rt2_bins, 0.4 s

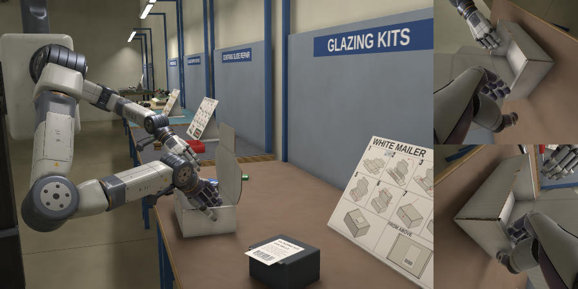R 435 -287 59, 54 -23 -81, 35 94 -3, 14, tips 15 32 123, 21 60 124, 4 61 124, -13 60 122, -27 61 109. L 504 -7 119, 56 -19 -81, 30 95 -2, 38, tips 15 -21 124, 21 -73 126, 4 -74 125, -13 -74 122, -27 -76 110. Base. Camera -102 -1285 480, 48 86 -18, 87 -49 -3

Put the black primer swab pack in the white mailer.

0 110 115 165 157 139 92 163 128 122 128 128 134 128 128 134 128 128 134 128 127 136 128 123 201 135 128 141 142 121 128 132 128 128 124 128 128 124 128 128 124 128 128 124 128 128 128 128
